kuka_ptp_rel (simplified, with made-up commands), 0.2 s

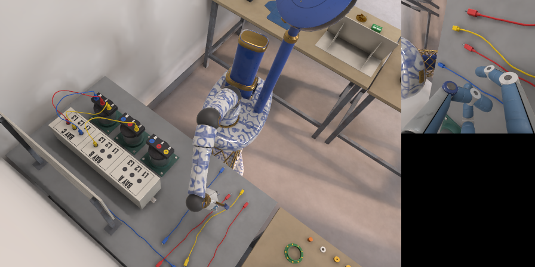R joints 5 50 21 74 4 84 38, 499 133 112, -50 24 -83, 74 -38 -55, 33, tips 0 28 103, 20 12 147, -20 11 146. Torso joints 512. Base. Camera 963 143 1488, -47 -13 -87, -42 91 8

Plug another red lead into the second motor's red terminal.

PTP_REL {A1 -2.32, A2 5.04, A3 0.85, A4 -2.17, A5 0.22, A6 1.02, A7 -1.28}
GRIP(33.5)
